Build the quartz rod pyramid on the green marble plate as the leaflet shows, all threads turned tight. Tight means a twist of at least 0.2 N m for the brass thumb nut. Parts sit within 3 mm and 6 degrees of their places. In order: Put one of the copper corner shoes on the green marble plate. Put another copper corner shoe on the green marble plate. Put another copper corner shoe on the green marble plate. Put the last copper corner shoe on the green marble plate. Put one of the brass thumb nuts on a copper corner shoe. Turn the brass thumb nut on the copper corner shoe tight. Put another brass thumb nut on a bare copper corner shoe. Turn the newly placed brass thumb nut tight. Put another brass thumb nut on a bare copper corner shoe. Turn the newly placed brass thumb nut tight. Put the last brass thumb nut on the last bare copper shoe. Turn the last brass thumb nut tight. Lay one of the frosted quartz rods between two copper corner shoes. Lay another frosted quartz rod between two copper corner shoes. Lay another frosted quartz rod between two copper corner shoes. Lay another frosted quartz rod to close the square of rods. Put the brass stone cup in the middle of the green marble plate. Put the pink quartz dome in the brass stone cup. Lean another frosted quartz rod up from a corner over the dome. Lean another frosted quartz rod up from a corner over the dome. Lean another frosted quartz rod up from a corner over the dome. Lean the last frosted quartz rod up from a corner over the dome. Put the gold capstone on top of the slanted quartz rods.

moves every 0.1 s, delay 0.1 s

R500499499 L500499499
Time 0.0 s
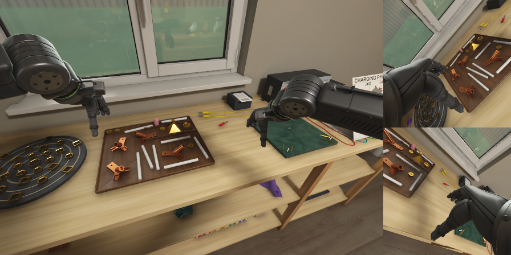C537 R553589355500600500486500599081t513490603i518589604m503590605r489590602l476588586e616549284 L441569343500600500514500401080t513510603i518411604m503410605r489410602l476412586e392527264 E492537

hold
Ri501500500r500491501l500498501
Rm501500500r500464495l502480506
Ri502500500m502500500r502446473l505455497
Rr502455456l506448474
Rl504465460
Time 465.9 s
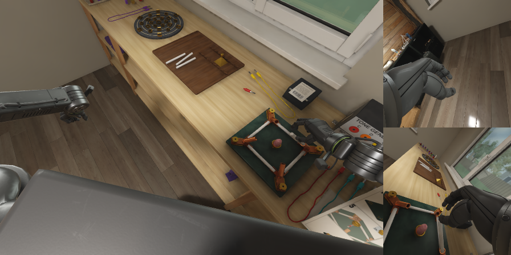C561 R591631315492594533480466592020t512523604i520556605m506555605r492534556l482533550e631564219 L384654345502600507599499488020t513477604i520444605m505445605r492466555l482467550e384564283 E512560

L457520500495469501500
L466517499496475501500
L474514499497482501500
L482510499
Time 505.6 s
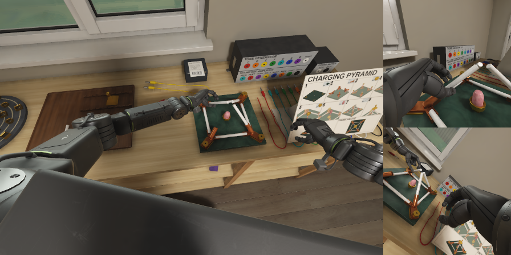C561 R591631315492594533480466592020t512523604i520556605m506555605r492534556l482533550e630564219 L528654368576564504474536411020t512477605i520444606m505444606r492466552l482467547e436606302 E512560

L494494498l500500501
L487489498l500500501
L477481498r500500501l500500501
L467475496499499501500
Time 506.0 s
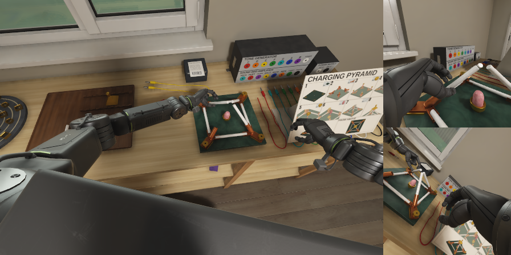C561 R591631315492594533480466592020t512523604i520556605m506555605r492534556l482533550e630564219 L526653368576565504474536411020t512477605i520444606m505444606r492466555l482467549e432605301 E512560

L454472493495496502500
L442473490490492504500
L432477488485487507500
L426482487482483509500
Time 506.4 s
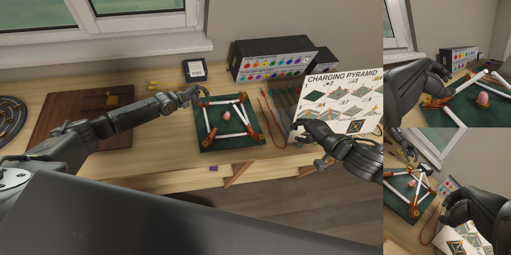C561 R591631315492594533480466592020t512523604i520556605m506555605r492534556l482533550e630564219 L515646366575566504476532408020t512477605i520444606m505444606r492466555l482467550e423607295 E512560

L424488486481480510500
L423493485480478511500
L424496485481477511500
L425498484481477511500
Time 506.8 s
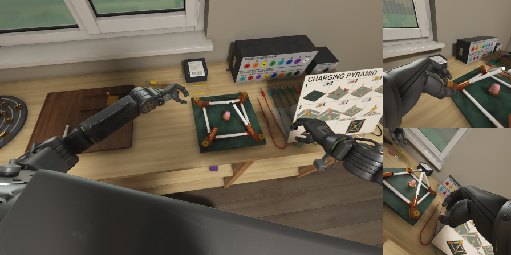C561 R591631315492594533480466592020t512523604i520556605m506555605r492534556l482533550e630565219 L492642362567574503492511401020t512477605i520444606m505444606r492466555l482467550e410608282 E512560

L425500483482477511500
L425502483482476511500
L425504483482475511500
L426505483483475511500
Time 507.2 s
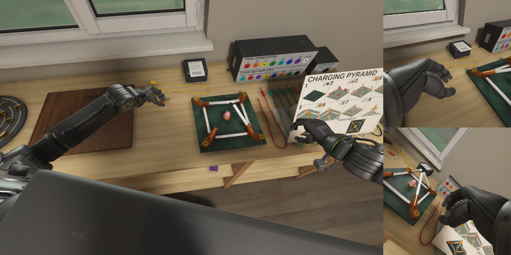C561 R591631315492594533480466592020t512523604i520556605m506555605r492534556l482533550e630565219 L469642358557582503517493402020t512477605i520444606m505444606r492466555l482467550e399603275 E512560

L426506482484474511500
L426506482485474512500e474469488
L426507482486473512500
L426508482486473512500
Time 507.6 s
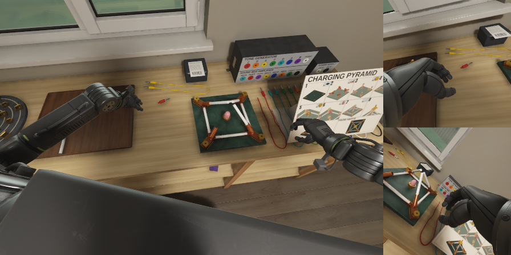C561 R591631315492594533480466592020t512523604i520556605m506555605r492534556l482533550e630565220 L446644353547588503544480412020t512477605i520444606m505444606r492466555l482467550e390594269 E512560

L426509482487473511500
L426510482488472511500
L426511481489472511500
L426512481490471512500
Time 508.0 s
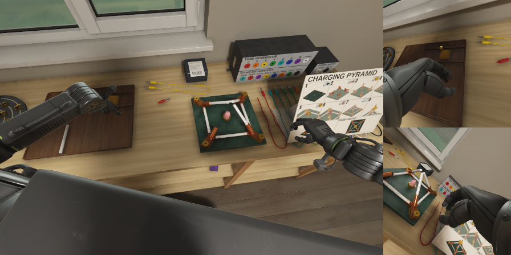C561 R591631315492594533480466592020t512523604i520556605m506555605r492534556l482533550e631565220 L423646347535594502569475432020t512477605i520444606m505444606r492466555l482467550e384585266 E512560

L426513481491471512500e492479500
L427514481492471512500e493479503
L426514481493471512500e496486504
L426515481493471512500e498491504
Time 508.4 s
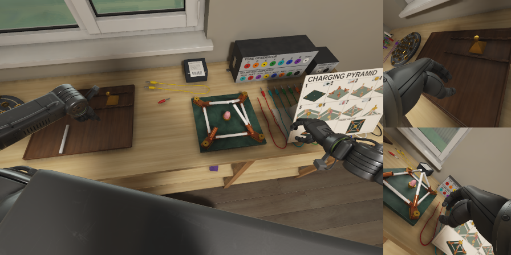C561 R591631315492594533480466592020t512523604i520556605m506555605r492534556l482533550e631565220 L400650342523597501588479458020t512477605i520444606m505444606r492466555l482467550e381578265 E512560

L426516481494470512500e501498505
L428518481495470512500e503505505
L434519482497472512500e505510507
L441519483498475511500e507514507
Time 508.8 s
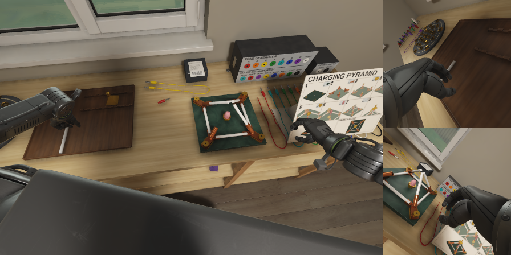C561 R591631315492594533480466592020t512523604i520556605m506555605r492534556l482533550e631565220 L377655337511599500599489488020t512477605i520444606m505444606r492466555l482467550e381576267 E512560

L452518486499480509500
L463516489499486506500
L475515492499491504500
L485512495
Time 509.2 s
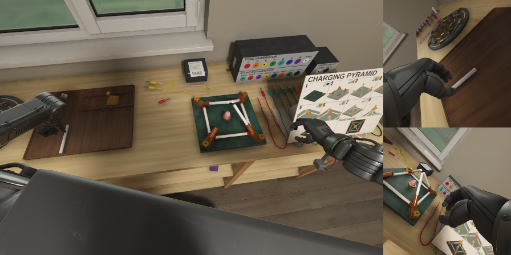C561 R591631315492594533480466592020t512523604i520556605m506555605r492534556l482533550e631565220 L361660333502600500599498511020t512477605i520444606m505444606r492466555l482467550e383580268 E512560

hold
L497504498
hold
hold
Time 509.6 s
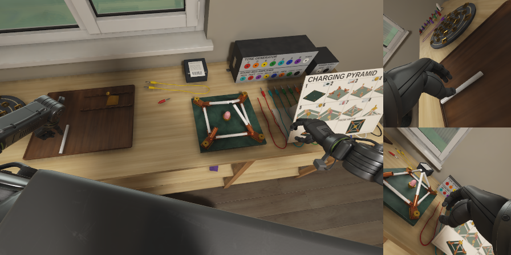C561 R591631315492594533480466592020t512523604i520556605m506555605r492534556l482533550e631565220 L357664332500600499599500515020t512477605i520444606m505444606r492466555l482467550e384583269 E512560

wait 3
L501499499
hold
L501499499
L501499499
hold
hold
L502507500501501500500
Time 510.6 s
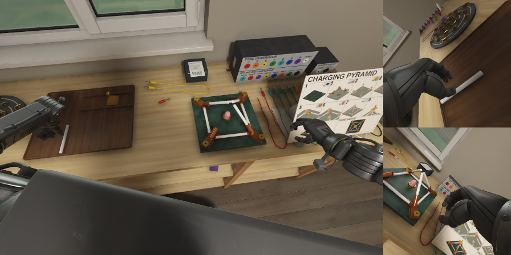C561 R591631315492594533480466592020t512523604i520556605m506555605r492534556l482533550e631565220 L357664332500600499599500515020t512477605i520444606m505444606r492466555l482467550e384583269 E512560

L502516500
L503524500501502500500
L502526500501501500500
L501523499
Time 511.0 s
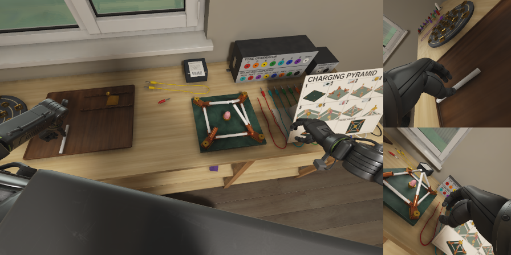C561 R591631315492594533480466592020t512523604i520556605m506555605r492534556l482533550e631565220 L357669332500600500599500514020t512477605i520444606m505444606r492466555l482467550e386586269 E512560

L500517499t500496500i500504500m500504500
L501511499t500493500i500506500m500506500
L500506499i500506500m500507500
Lt500494499i500506499m500507499
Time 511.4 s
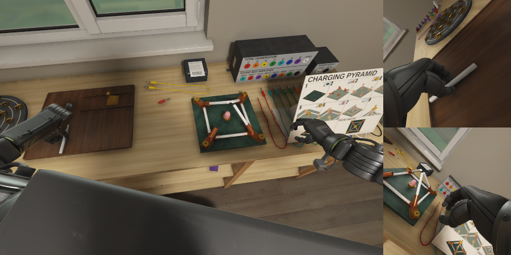C561 R591631315492594533480466592020t512523604i520556605m506555605r492534556l482533550e631565220 L358674332500600500599500514012t513473605i520448606m505448606r492466555l482467550e388591270 E512560

Lt500495499i500507499m500507499
Lt500496499i500502500m500502499
Lt501491497i499503499m499503498r500500499l500500499
Lt501490497r500500497l501500498
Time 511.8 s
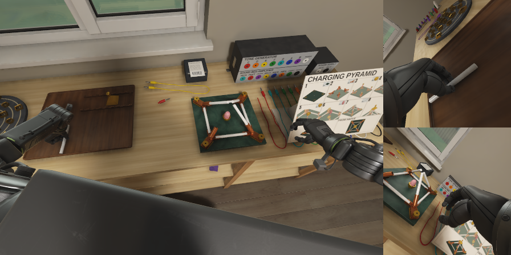C561 R591631315492594533480466592020t512523604i520556605m506555605r492534556l482533550e631565220 L357674332500600500599500514008t512472605i520451606m506451606r492466555l482467550e389591271 E512560

Lt501489497i499504498m500505498
L500496499i499505498m500505498l501500498
L500490499r500500498l500500498
L500483499
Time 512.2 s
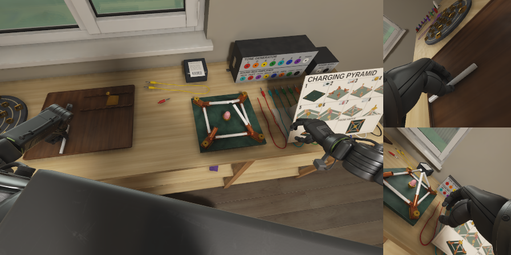C561 R591631315492594533480466592020t512523604i520556605m506555605r492534556l482533550e631565220 L358674332500600500599500514007t512471605i520451605m506451606r492466552l483467547e389591270 E512560

L500479499
L500483499r500500498l500499498
hold
L500495499
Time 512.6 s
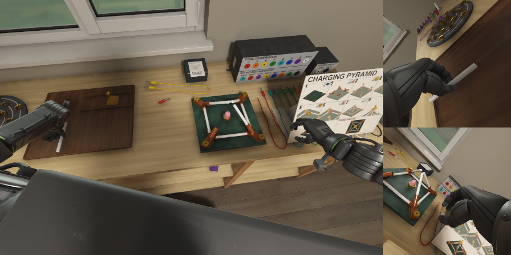C561 R591631315492594533480466592020t512523604i520556605m506555605r492534556l482533550e631565220 L358669332500600500599500514007t512471605i520451605m505451606r492466550l482467545e386588269 E512560

hold
Lr500499499l500499499
hold
L501498499
L500492499
L501484499
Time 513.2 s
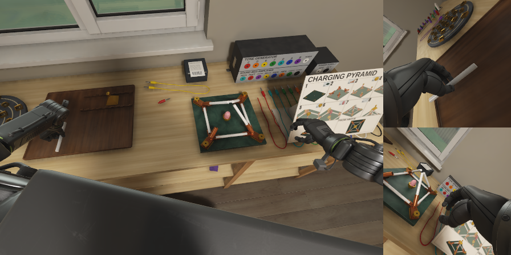C561 R591631315492594533480466592020t512523604i520556605m506555605r492534556l482533550e631565220 L358668332500600500599500514007t512471605i520451605m505451606r492465549l482465544e386587269 E512560

L503471499
L508459500501502500500
L519452501502512499500
L532450503504523498500
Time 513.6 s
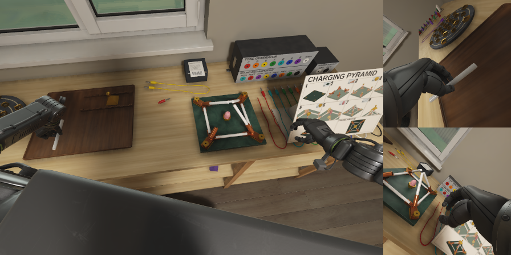C561 R591631315492594533480466592020t512523604i520556605m506555605r492534556l482533550e631565220 L358661332500600501599500514007t512471605i520451605m505451606r492465549l482465544e383581268 E512560

L544453503505532497500
L554458504505537496500e497410516
L560464503505539496500
L561468502506540497500
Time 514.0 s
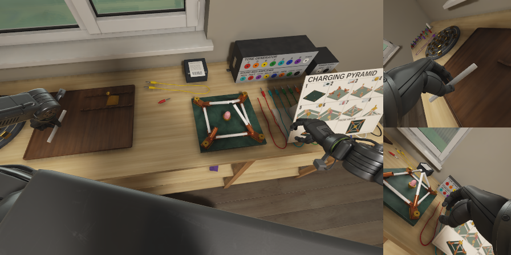C561 R591631315492594533480466592020t512523604i520556605m506555605r492534556l482533550e631565220 L369647334501600506599500486007t512471605i520451605m505451606r492465549l482465544e378557269 E512560

L561471501507540498500
L562473501507540498500
L563475502508540499500
L564477503509540499500
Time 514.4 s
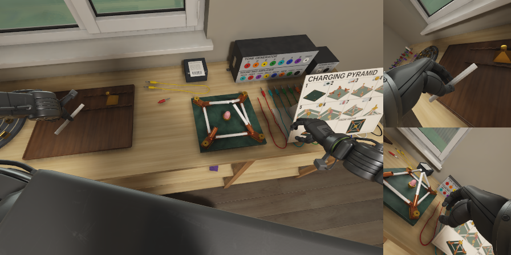C561 R591630315492594533480466592020t512523604i520556605m506555605r492534556l482533550e631564219 L388637336506599511585501447007t512471605i520451605m505451606r492465549l482465544e380539272 E512560

L565478504510540500500e502489498
L565479504510540501500e501495499
L565481504511540502500e499501499
L565482504511539502500e498508499
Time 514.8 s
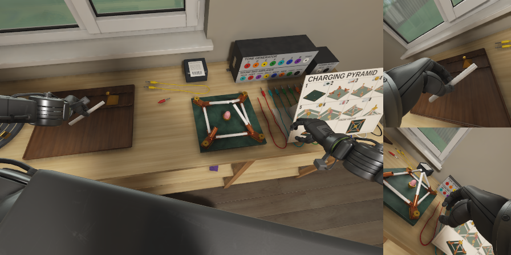C561 R591631315492594533480466592020t512523604i520556605m506555605r492534556l482533550e631565220 L410630338512598517551509414007t512471605i520451605m505451606r492465549l482465544e381535271 E512560

L566484504512539503500e497514501
L566484505513539503500e496521501
L566485505513539504500e495528501
L567487505514539505500e494539500
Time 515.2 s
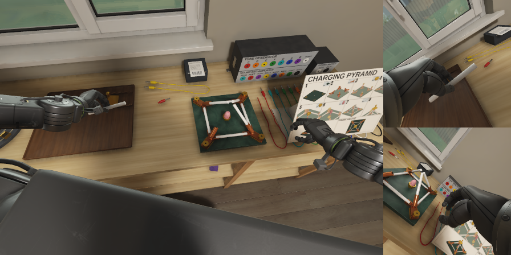C561 R591631315492594533480466592020t512523604i520556605m506555605r492534556l482533550e631565220 L430625339517596523512521403007t512471605i520451605m505451606r492465549l482465544e380540272 E512560

L566489505514539506500e492556496
L565489506515538506500e495582485
L564490506515537506500e501592485
L565490507516537506500e510586496
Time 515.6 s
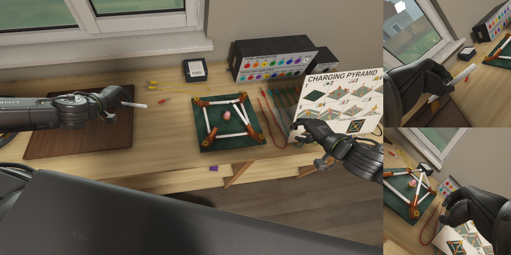C561 R591630315492594533480466592020t512523604i520556605m506555605r492534556l482533550e630564220 L448622341520594527476531408007t512471605i520451605m505451606r492465549l482465544e378552270 E512560

L568491506517538507500
L571492507518538507500
L572494506518538508500
L571496506518537509500
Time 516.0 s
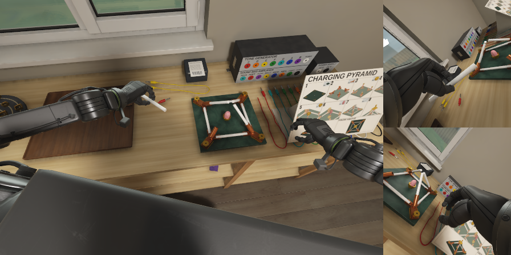C561 R591630315492594533480466592020t512523604i520556605m506555605r492534556l482533550e631565220 L468620343524591533442541430007t512471605i520451605m505451606r492465549l482465544e382576271 E512560

L570498505518537510500
L569500505518536511500
L568503505519536511500
L568505505519535512500
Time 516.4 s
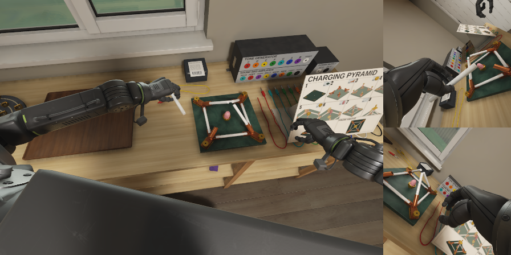C561 R591630315492594533480466592020t512523604i520556605m506555605r492534556l482533550e630564219 L492620345529587539415542470007t512471605i520451605m505451606r492465549l482465544e395585289 E512560

L567509505520535512500
L566512504520534513500
L564517504520534514500
L562522504521533514500
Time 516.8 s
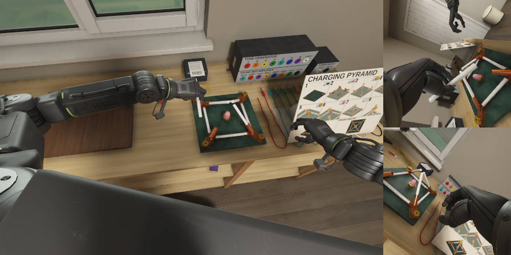C561 R591630315492594533480466592020t512523604i520556605m506555605r492534556l482533550e630564219 L510622347533583544406534506007t512471605i520451605m505451606r492465549l482465544e406584301 E512560

L558529503521533515500
L553535503521531515500
L543540501518526513500
L533543500514520510500
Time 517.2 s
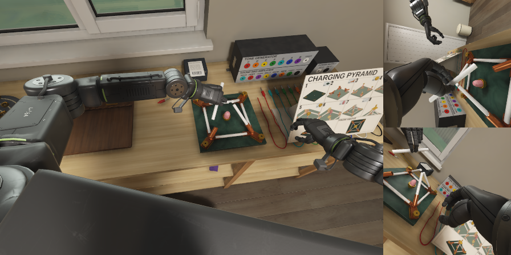C561 R591630315492594533480466592020t512523604i520556605m506555605r492534556l482533550e630564219 L528631349537579549411514544007t512471605i520451605m505451606r492465549l482465544e424582313 E512560

L521540499509513506500
L512535499
L505526499
L502519498
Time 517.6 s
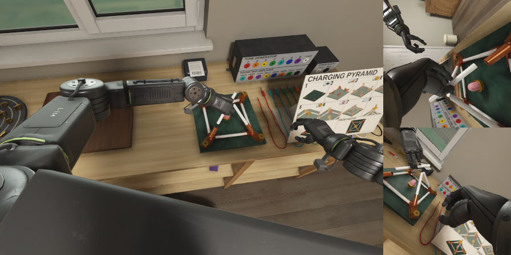C561 R591630315492594533480466592020t512523604i520556605m506555605r492534556l482533550e630564219 L537643349539576552420500560007t512471605i520451605m505451606r492465549l482465544e437588314 E512560

hold
hold
L499501499
hold
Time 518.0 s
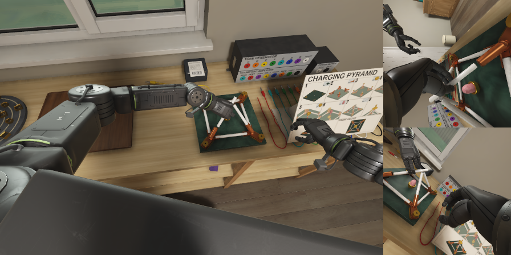C561 R591630315492594533480466592020t512523604i520556605m506555605r492534556l482533550e630564219 L538648349540576552421500561007t512471605i520451605m505451606r492465549l482465544e439591313 E512560

hold
hold
hold
hold
L498498499
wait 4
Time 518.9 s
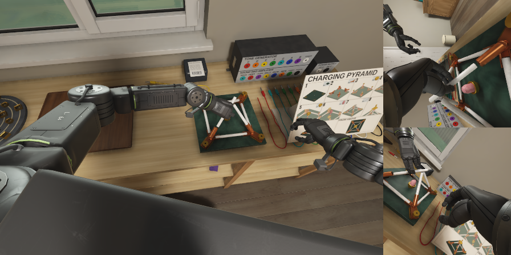C561 R591630315492594533480466592020t512523604i520556605m506555605r492534556l482533550e630564219 L538648349540576552420500561007t512471605i520451605m505451606r492465549l482465544e439591313 E512560

L496498499501499499500
L493498498502499498500
L492499497
L493500497
L495502496
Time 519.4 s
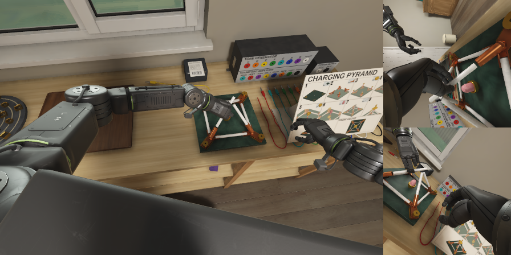C561 R591630315492594533480466592020t512523604i520556605m506555605r492534556l482533550e630564219 L536648349540574554420500560007t512471605i520451605m505451606r492465549l482465544e437591313 E512560

L496503495
L496503495
L496503496
L497502497
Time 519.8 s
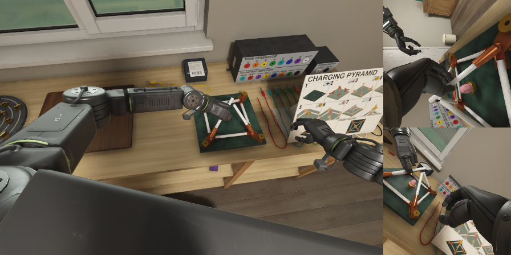C561 R591630315492594533480466592020t512523604i520556605m506555605r492534556l482533550e630564219 L535649348540574554420500560007t513471605i520451605m505451606r492465549l482465544e435591312 E512560

L497501497
L498500498
hold
hold
L498502497
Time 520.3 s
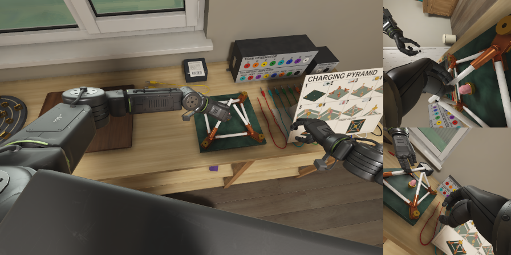C561 R591630315492594533480466592020t512523604i520556605m506555605r492534556l482533550e630564219 L535650347540574554420500560007t513471605i520451605m505451606r492465549l482465544e435592312 E512560

L497504496
L495507493e498501499
L494508491
L493509490
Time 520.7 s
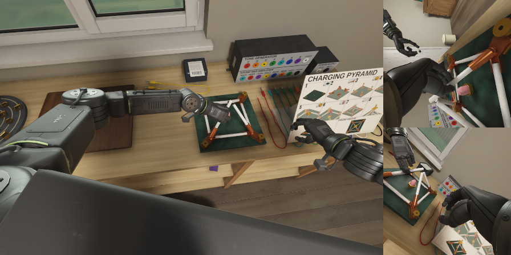C561 R591630315492594533480466592020t512523604i520556605m506555605r492534556l482533550e630564219 L534651346540574554420500560007t513471605i520451605m505451606r492465549l482465544e435592312 E512560

L493509490
L494507491
L495505493t500492498i499503499m500503499r500499500
Lt500497500i500501500m500501500r500499500
